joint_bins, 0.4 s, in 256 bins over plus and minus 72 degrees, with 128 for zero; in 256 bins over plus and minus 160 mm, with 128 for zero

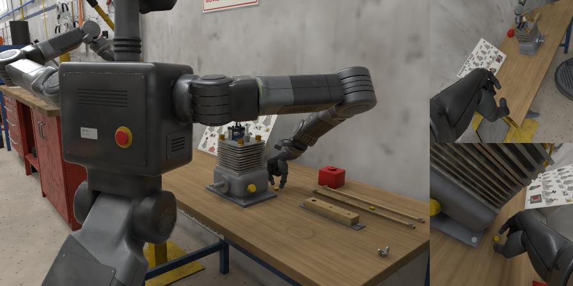R joints 101 57 -126 97 -59 28 133, 473 -247 789, 0 0 -100, 47 88 -1, 14, tips 15 26 125, 15 67 126, 6 43 74, -10 40 66, -22 39 59. L joints 138 76 -109 96 125 -83 -37, 412 362 1113, 0 0 -100, -50 87 1, 12, tips 17 -28 106, 17 -67 108, 6 -43 74, -10 -40 66, -21 -39 59. Torso joints 253. Base. Camera -688 -572 1233, 87 42 -24, 43 -90 -1

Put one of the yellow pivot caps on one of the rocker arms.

125 127 128 127 128 126 126 34 128 130 128 128 126 128 128 128 128 128 128 128 128 128 128 128 128 128 128 128 128 128 33 128 128 128 128 128 128 128 128 128 128 128 128 128 128 128 128 128 128 128
